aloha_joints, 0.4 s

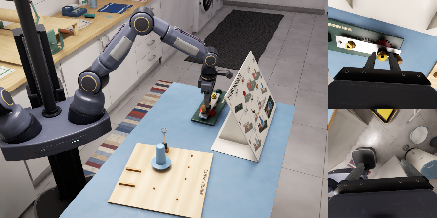R joints 14 3 -4 79 -19 91 -19, 375 -424 1169, 0 0 -100, 0 -100 0, 110. L joints 53 25 -13 78 -3 60 -14, 271 652 939, 1 -1 -100, 76 -65 1, 37. Torso joints 519. Base. Camera 1341 -19 1768, -76 32 -57, 41 91 -4
[0.926, 0.432, -0.230, 1.360, -0.051, 1.046, -0.241, 0.33, 0.248, 0.058, -0.064, 1.379, -0.329, 1.593, -0.337, 1.00, 0.519, 0.000, 0.000, 0.000]

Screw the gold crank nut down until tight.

[0.794, 0.449, -0.422, 1.363, 0.051, 1.045, 0.616, 0.33, 0.248, 0.058, -0.064, 1.379, -0.329, 1.593, -0.337, 1.00, 0.519, 0.000, 0.000, 0.000]
